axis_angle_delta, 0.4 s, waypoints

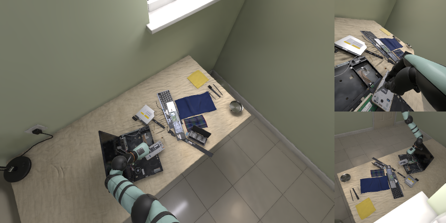R 422 25 880, 6 -6 -100, 2 -100 6, 0, tips 15 39 124, 21 53 126, 5 53 125, -12 43 55, -28 40 51. Base. Camera 246 -34 1777, 30 -22 -93, -59 -81 0

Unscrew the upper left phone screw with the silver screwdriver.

position: 0.1 0.0 0.0; gripper: 0.0; thumb: 0.2 1.2 -0.4; index: -0.1 -0.9 -0.3; middle: 0.0 -0.4 -0.2; ring: 0.0 -0.1 0.1; little: 0.0 0.0 0.0
base: 0.0 0.1 0.0
